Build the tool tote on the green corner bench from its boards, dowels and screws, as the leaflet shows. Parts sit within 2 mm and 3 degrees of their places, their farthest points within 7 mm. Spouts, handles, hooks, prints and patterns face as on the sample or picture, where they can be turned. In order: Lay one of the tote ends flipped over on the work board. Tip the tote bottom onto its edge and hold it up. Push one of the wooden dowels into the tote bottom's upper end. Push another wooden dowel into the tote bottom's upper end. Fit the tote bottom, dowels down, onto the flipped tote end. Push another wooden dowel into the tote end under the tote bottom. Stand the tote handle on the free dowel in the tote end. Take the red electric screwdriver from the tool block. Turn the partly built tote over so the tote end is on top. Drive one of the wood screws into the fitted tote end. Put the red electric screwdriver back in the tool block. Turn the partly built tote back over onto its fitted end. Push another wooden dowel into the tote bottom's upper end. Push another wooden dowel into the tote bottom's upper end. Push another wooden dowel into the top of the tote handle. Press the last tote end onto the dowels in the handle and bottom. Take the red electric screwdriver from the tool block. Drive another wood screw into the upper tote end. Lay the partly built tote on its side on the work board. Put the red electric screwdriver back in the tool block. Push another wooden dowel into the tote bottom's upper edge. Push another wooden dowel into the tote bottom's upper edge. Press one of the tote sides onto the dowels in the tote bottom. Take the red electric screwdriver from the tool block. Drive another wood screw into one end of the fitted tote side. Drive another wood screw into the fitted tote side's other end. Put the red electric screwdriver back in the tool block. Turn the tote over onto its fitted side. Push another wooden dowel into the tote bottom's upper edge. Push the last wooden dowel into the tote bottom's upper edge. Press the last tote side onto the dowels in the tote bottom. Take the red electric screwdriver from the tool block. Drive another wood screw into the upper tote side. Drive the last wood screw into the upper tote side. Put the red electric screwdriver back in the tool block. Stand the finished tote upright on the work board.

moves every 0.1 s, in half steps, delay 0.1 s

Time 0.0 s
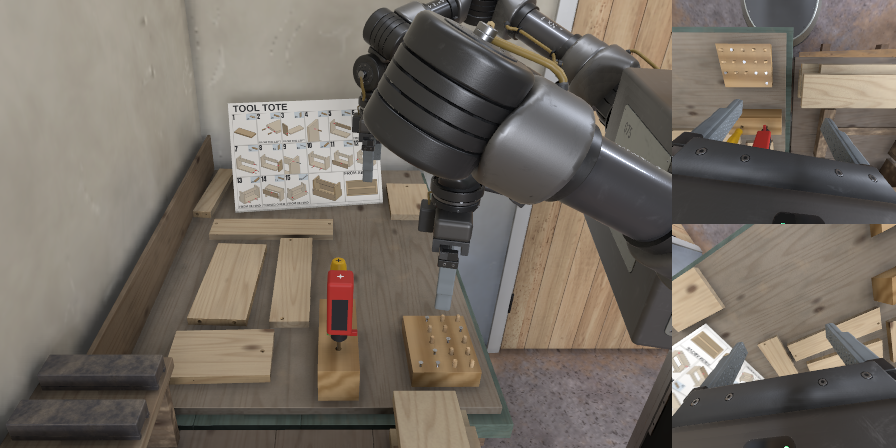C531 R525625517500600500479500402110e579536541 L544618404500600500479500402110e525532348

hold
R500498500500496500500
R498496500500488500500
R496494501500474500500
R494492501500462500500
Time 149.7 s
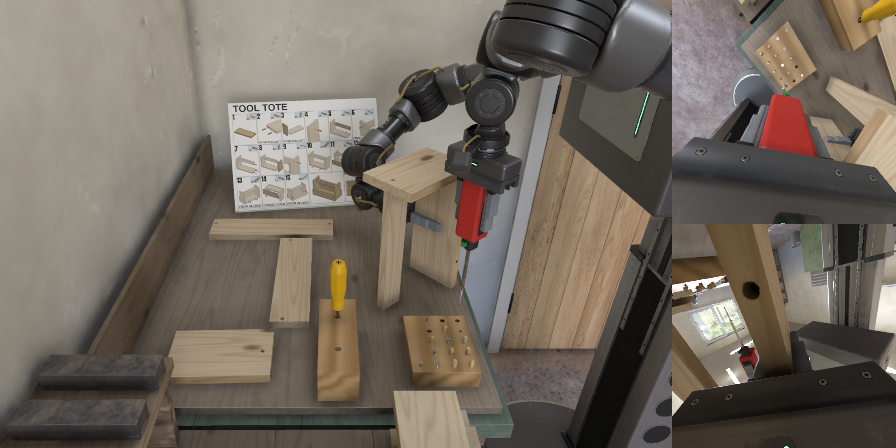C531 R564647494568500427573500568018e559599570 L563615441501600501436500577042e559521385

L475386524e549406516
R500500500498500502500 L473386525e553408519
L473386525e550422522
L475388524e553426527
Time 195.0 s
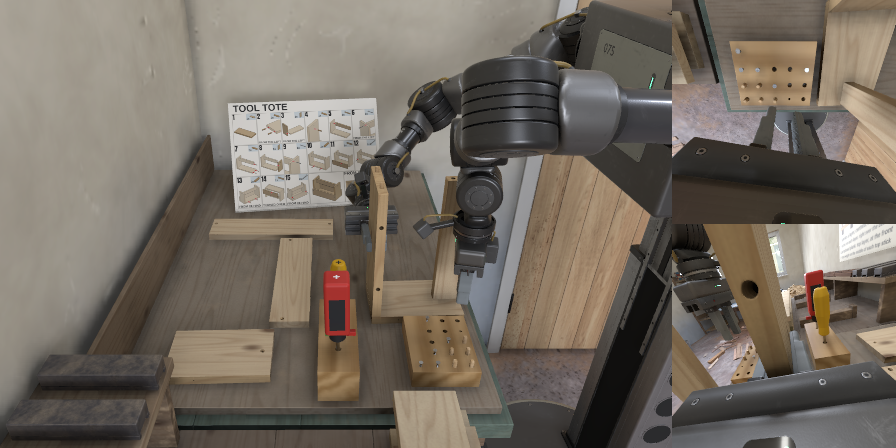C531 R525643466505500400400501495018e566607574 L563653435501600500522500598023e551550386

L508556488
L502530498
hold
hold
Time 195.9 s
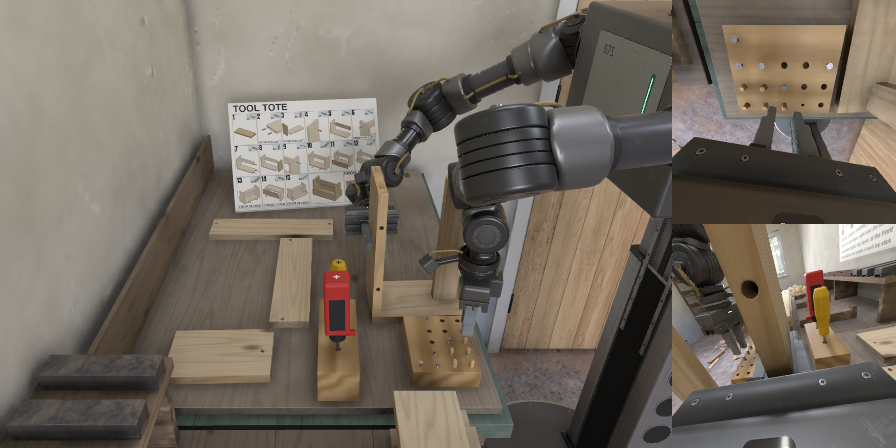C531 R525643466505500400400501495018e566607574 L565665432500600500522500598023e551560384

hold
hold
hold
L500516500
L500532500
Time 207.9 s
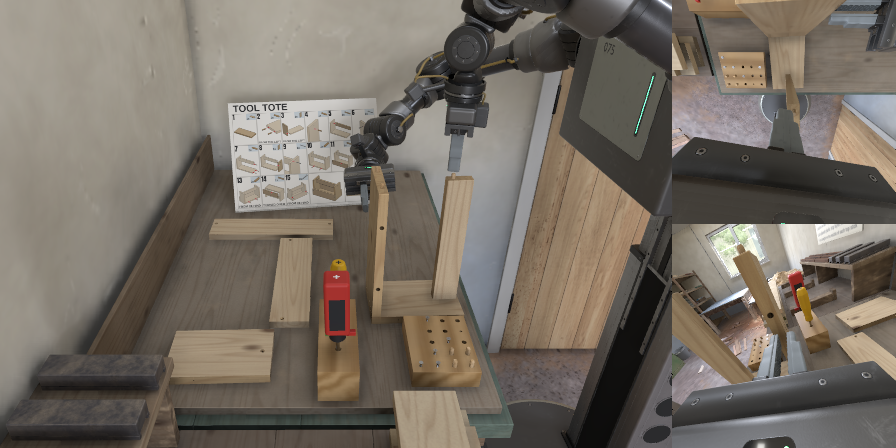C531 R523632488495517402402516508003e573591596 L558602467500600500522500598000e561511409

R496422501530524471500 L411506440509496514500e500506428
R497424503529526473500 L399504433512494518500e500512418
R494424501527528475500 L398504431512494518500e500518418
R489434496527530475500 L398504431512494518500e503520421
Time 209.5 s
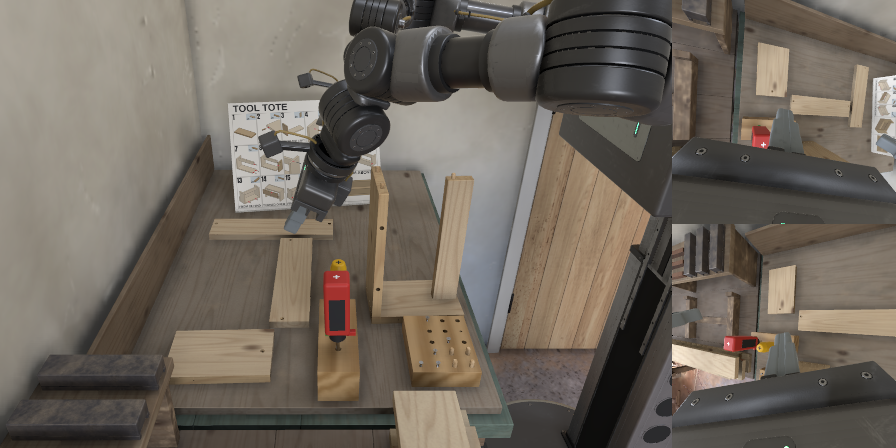C531 R494605467459584464475528593000e544543549 L487605420459588524512479597000e562528366

R472500476509522496500
R485500489
R495500497502504500500
hold
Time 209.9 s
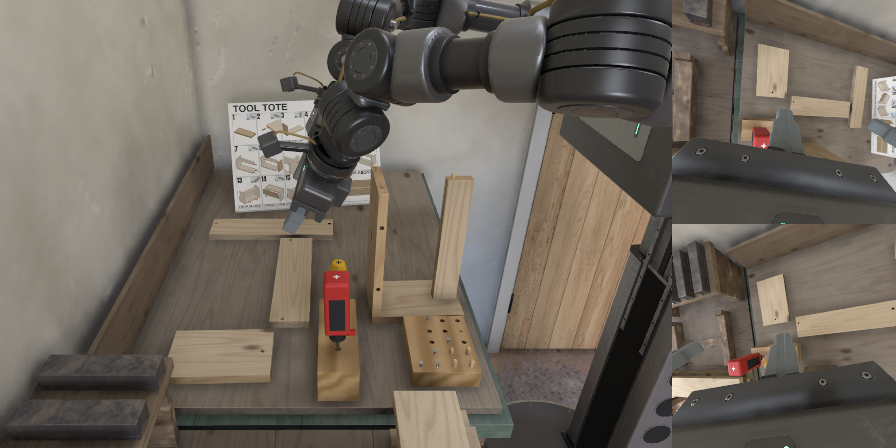C531 R488605461457587476491522597000e543540532 L487605420458588524512479597000e562528366

hold
hold
B503500501
B514500503
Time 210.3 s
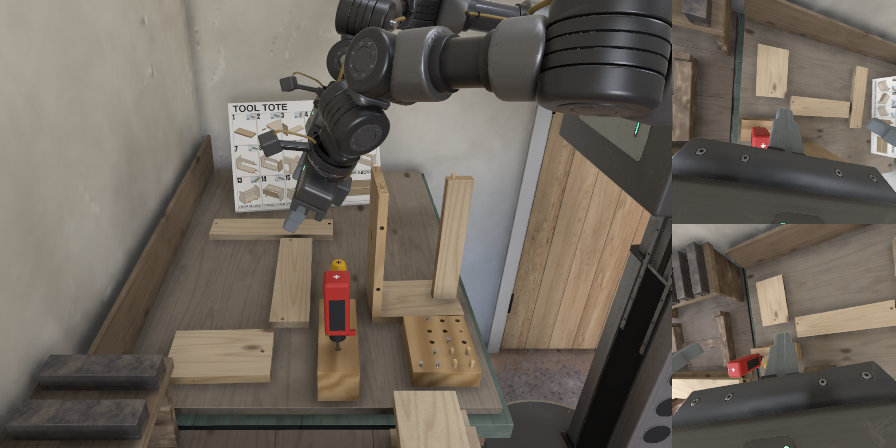C531 R488605462457588477491521597000e543540532 L487605421458588524512479597000e562528366

B528500506
B540500509
B548501512
R489508498 B551501512
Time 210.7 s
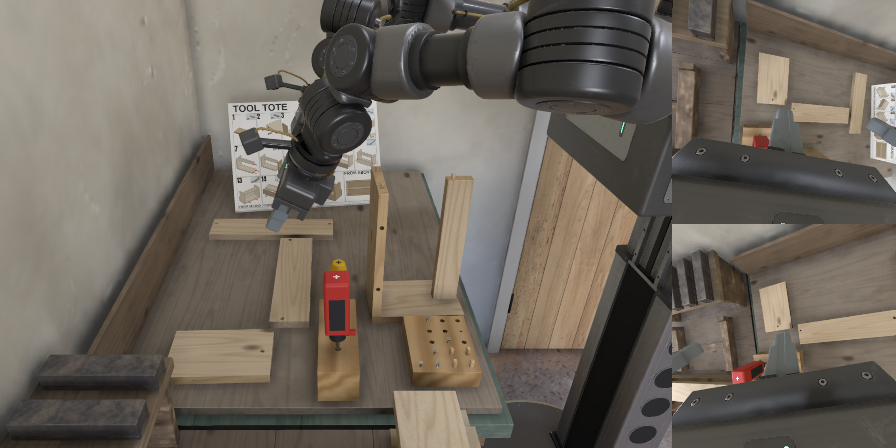C531 R478604459457587476490521597000e532540530 L478604418457587523511479597000e553528364

B550501510
B544500508
B534500506
L507494505 B521500504
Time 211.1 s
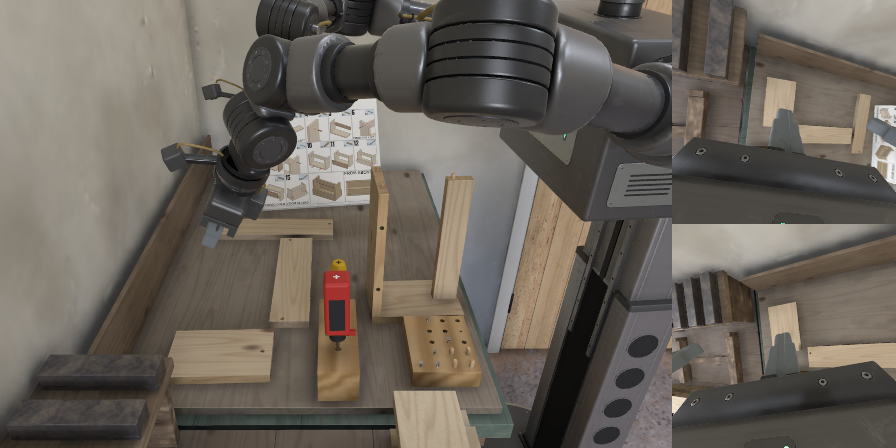C531 R455605451459588475487521597000e509540524 L457606410458588522507479597000e535528359

B508500503
hold
hold
hold
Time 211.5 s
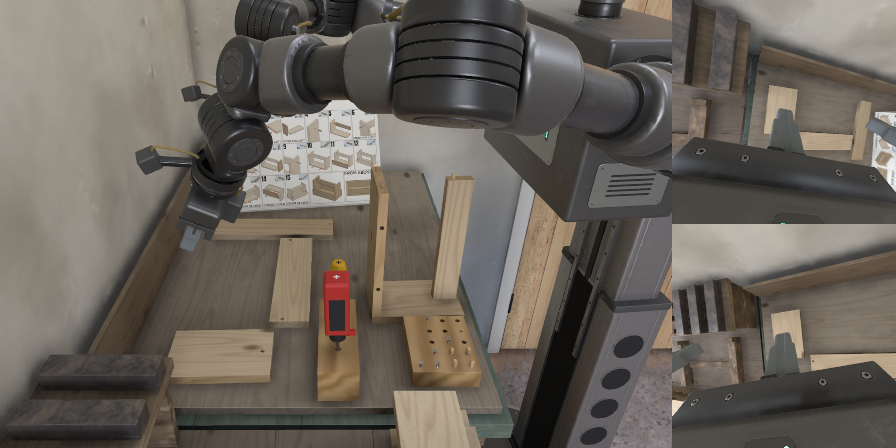C531 R450605449459588475486521597000e502540523 L452606408457588522506479598000e530528358

hold
hold
hold
hold
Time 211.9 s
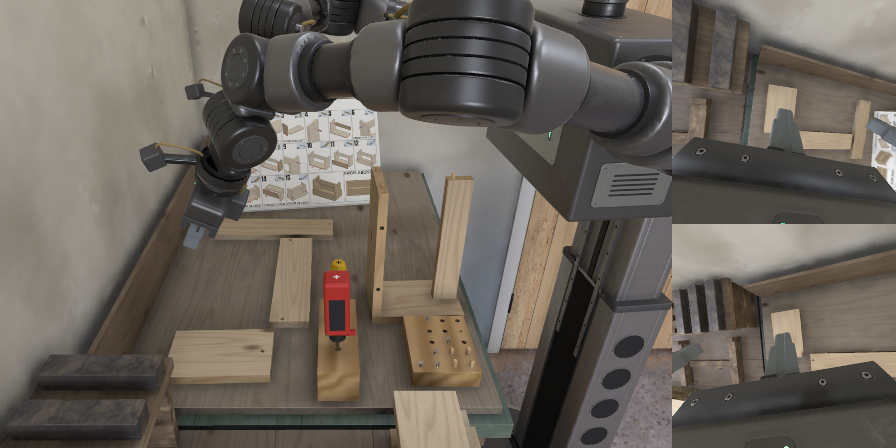C531 R450605450459588475486521597000e503540523 L452605409457588522507479598000e530528358

hold
hold
hold
R500522500 L500522500
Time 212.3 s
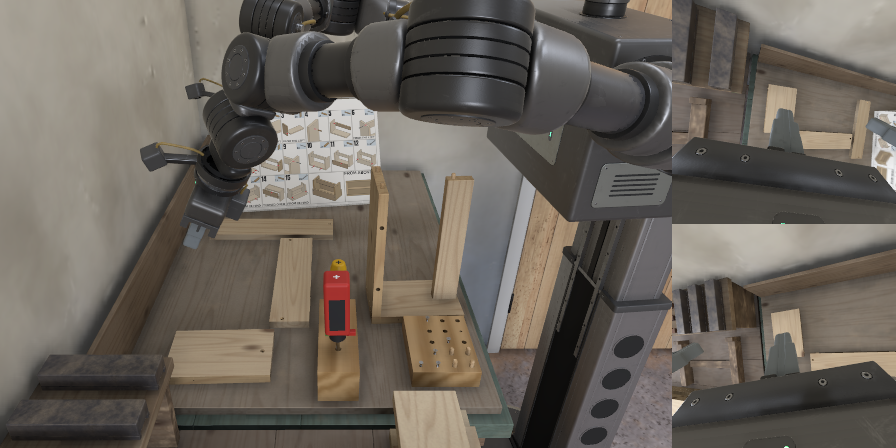C531 R451605450459587475486521597000e503540523 L453605409457588522507479598000e530528358

R506546501 L506546501
R513576501 L512576499
R515596501 L514596499
R515610501 L516610500
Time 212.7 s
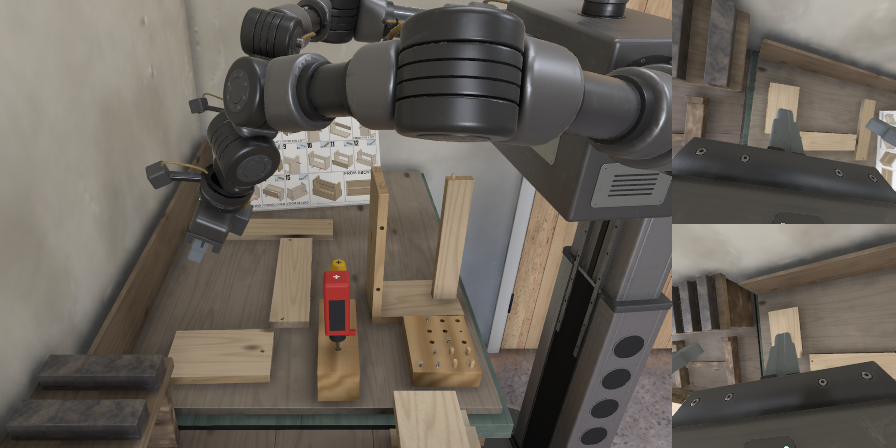C531 R452613450459588475486521597000e502545524 L453613409457588522507479598000e529533357

R516612500 L516612500
R516610500 L516612500e490564500
R518612500 L518612500
R518612500 L518610500
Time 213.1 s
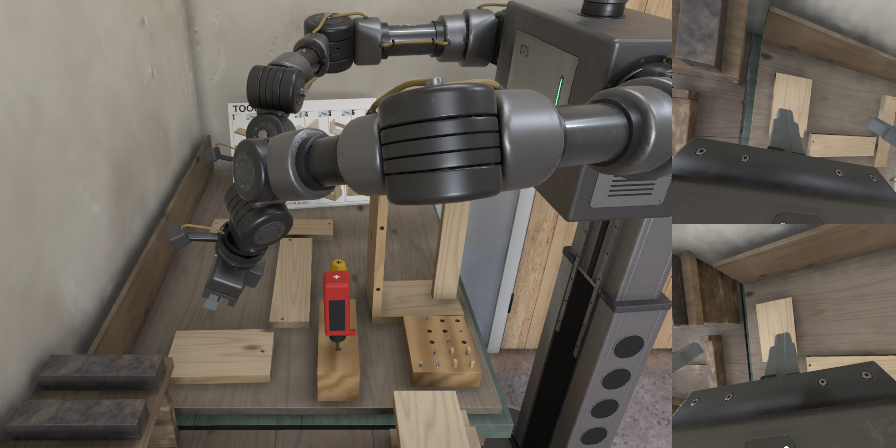C531 R455636450459588475486521597000e501560524 L457636409457588522507479598000e527547356

R516612500 L516612500
R505610497 L507610503
R497604495 L497604507
R490582492 L488582509
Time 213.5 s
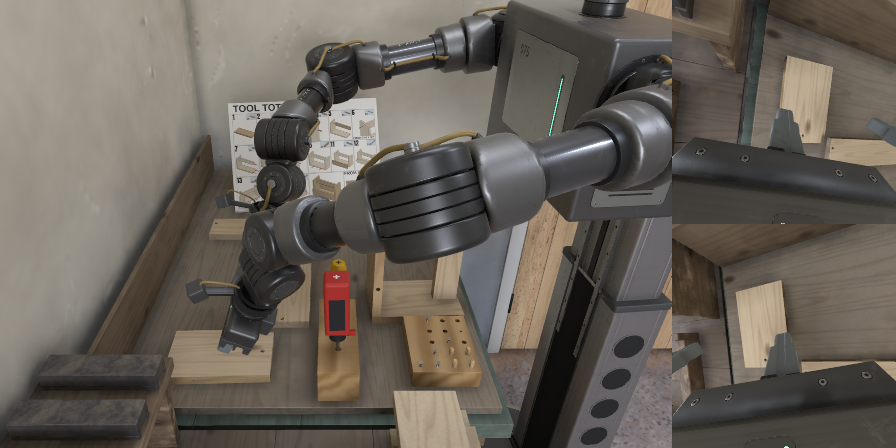C531 R458658450459588475486521597000e503575523 L459659409457588522507479598000e526562358

R485556489 L484558510
R488526494 L489528507
R497510497
hold
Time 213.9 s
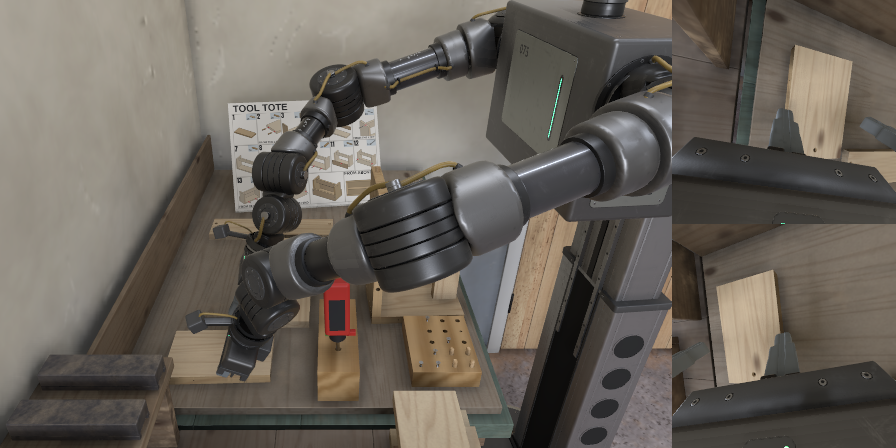C531 R455671448459588475486521597000e506584517 L457672411457588522507479598000e524572363

hold
hold
hold
R490516500 L490514502
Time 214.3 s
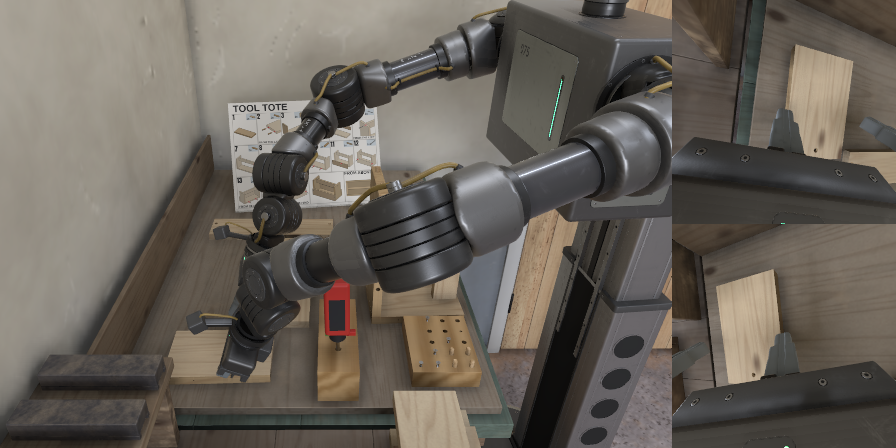C531 R455671448459588475486521597000e506584517 L457672411457588522507479598000e524572363

R484532500 L482530504
R481542498 L479540505502500500500
R483536496 L480536502
R488524492 L487524507
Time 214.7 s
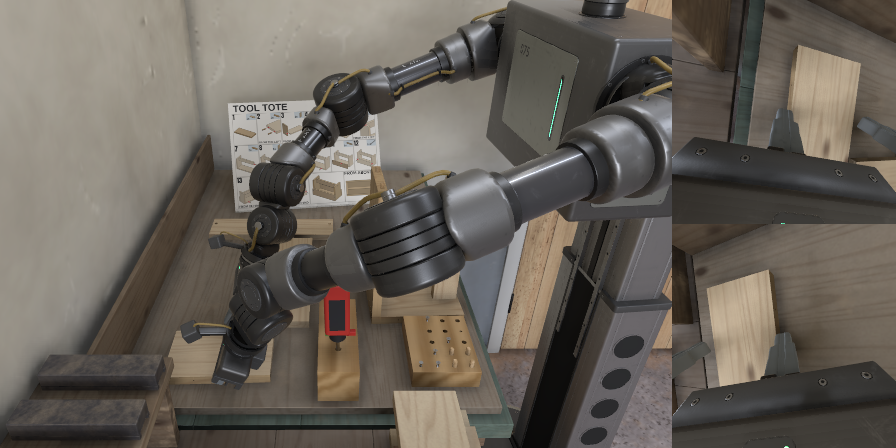C531 R452678448459588475486521597000e508587514 L454678411457588522507478597000e524577367

R497510486 L494510512
L500500510
R503498493
hold
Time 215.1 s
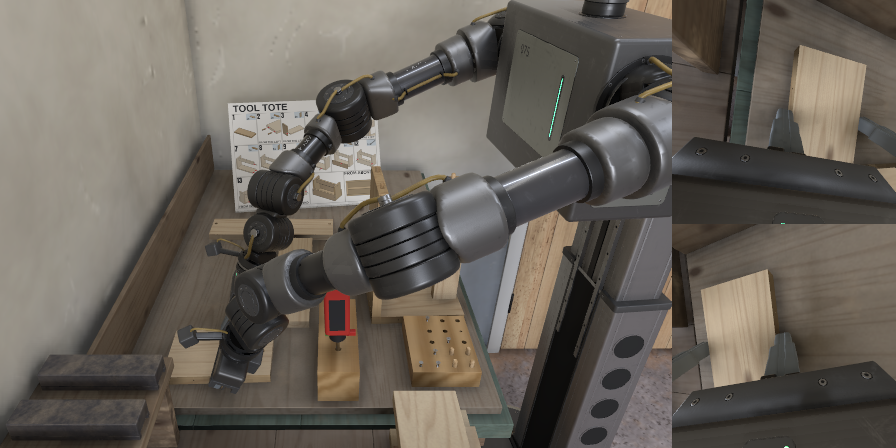C531 R451680447458588475487521597000e509589510 L452680412457588522506479598000e523580370

hold
hold
hold
R501482494 L499482506e496480499
R503462493 L499462506
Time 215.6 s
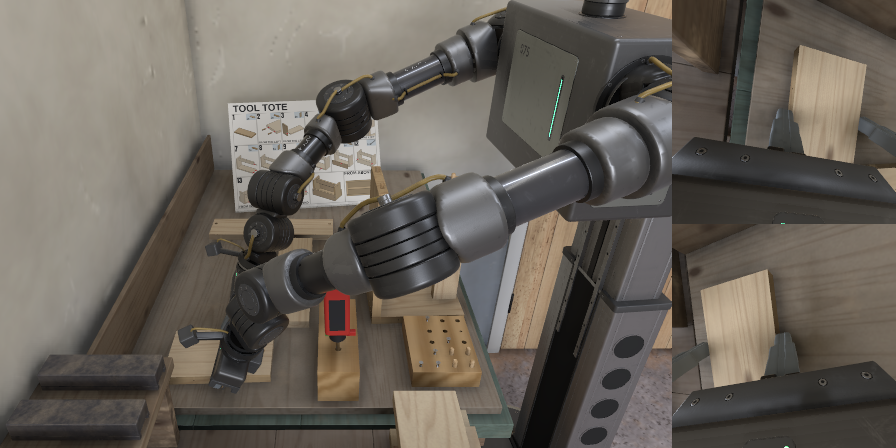C531 R451680447458588476487521597000e509589510 L452680412457588522506479598000e523580370

R503444495e482458518 L502444508
R510436498 L510436510
R517420502 L520420516502500500500
R526408508498496498500 L527408521502498500500
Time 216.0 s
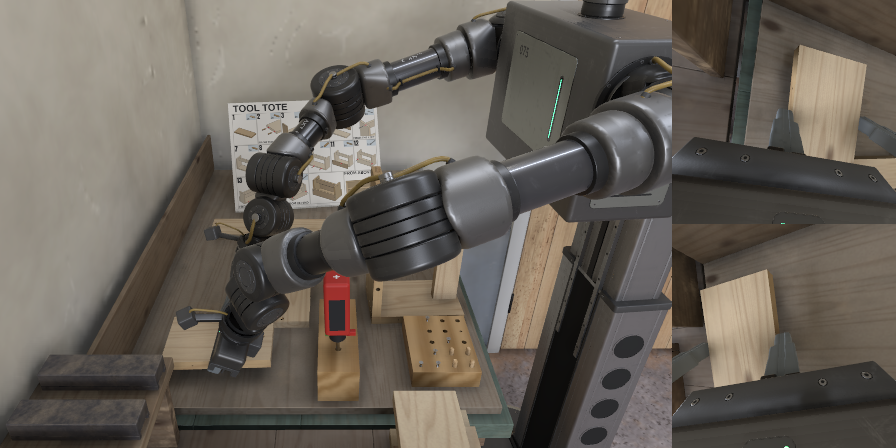C531 R451671447458588476487521597000e506583513 L453671412457588522506479598000e522572367

R531398511 L534398523
R536394512498494500500 L536394525500498502500
R536394512 L536394525e508422482
R535392511498496500500 L538394524502498500500
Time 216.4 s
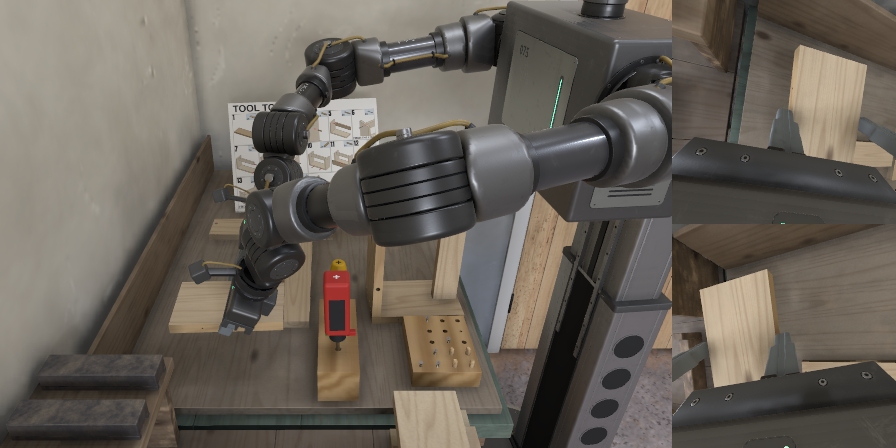C531 R458650450459588475485520597000e502571523 L460650416456588520504480598000e524558361

R533394511498496498500 L536394523
R534394513498494498500 L536394525504498499500
R536396512e500424527 L536396525
R536394512498496500500e503422524 L538394524502498500500
